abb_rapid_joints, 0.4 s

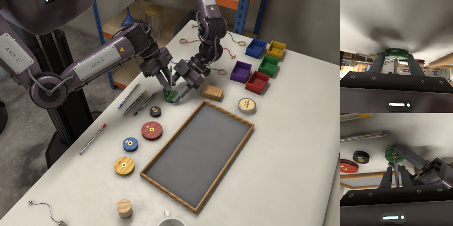R joints 35 -1 -70 91 -59 -90 128, 418 132 862, 57 3 -82, -3 100 1, 20. L joints 73 48 -111 82 -39 44 20, 423 134 819, -27 -75 -60, 94 -34 0, 54. Torso joints 755. Camera 846 -446 1571, -38 51 -77, 81 59 0
T_ROB_R: MoveAbsJ [34.7,-0.8,-69.8,91.0,-58.8,-90.2,127.7], vmax, fine, tool0;
T_ROB_R: g_MoveTo 19.6;
T_ROB_L: MoveAbsJ [72.8,48.3,-111.5,82.4,-38.7,44.0,19.7], vmax, fine, tool0;
T_ROB_L: g_MoveTo 54.1;
Set_torso [754.7];

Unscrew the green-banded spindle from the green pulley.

T_ROB_R: MoveAbsJ [30.4,-9.7,-66.7,81.3,-48.4,-104.8,133.0], vmax, fine, tool0;
T_ROB_R: g_MoveTo 0.0;
T_ROB_L: MoveAbsJ [72.8,48.2,-111.4,82.4,-38.7,43.8,19.8], vmax, fine, tool0;
T_ROB_L: g_MoveTo 44.6;
